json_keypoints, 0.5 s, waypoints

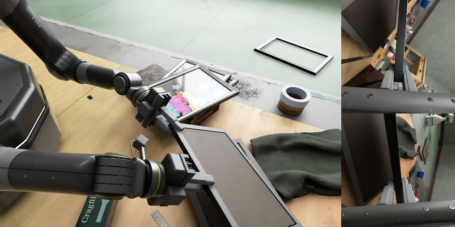R 720 171 193, 64 58 -51, 33 40 86, 15. L 594 279 190, 93 -27 -24, 34 40 85, 15. Camera 771 -75 647, -34 62 -70, 88 48 0
{"right": {"points": [644.0, 101.5, 254.5, 714.5, 163.7, 177.9, 726.2, 177.6, 207.9]}, "left": {"points": [482.4, 311.3, 219.4, 600.3, 286.5, 205.2, 588.6, 272.5, 175.5]}}

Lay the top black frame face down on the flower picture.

{"right": {"points": [614.3, 112.4, 278.9, 640.3, 214.8, 219.7, 649.9, 224.5, 249.9]}, "left": {"points": [335.9, 405.1, 272.1, 452.5, 381.3, 253.8, 446.7, 375.5, 235.5]}}
